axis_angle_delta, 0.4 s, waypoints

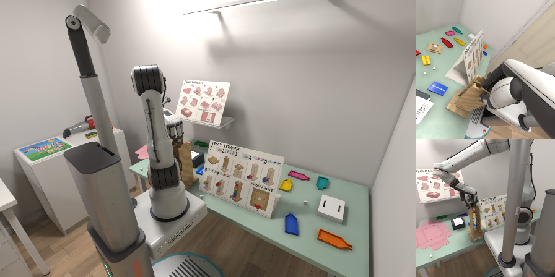R 320 243 1089, 1 -3 -100, 5 -100 3, 0, tips 21 56 176, 33 77 178, 9 77 177, -15 61 79, -31 60 72. Base. Camera -298 -582 1561, 66 62 -42, 66 -75 -5

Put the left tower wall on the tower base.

position: 0.0 0.0 -0.5; rotation: -0.64 0.20 0.74 0.7; gripper: 0.0; thumb: 0.2 2.1 -0.8; index: -0.2 -1.1 -0.4; middle: -0.1 -1.1 -0.6; ring: 0.0 0.0 0.0; little: 0.1 0.0 0.0
base: 0.0 0.0 0.0
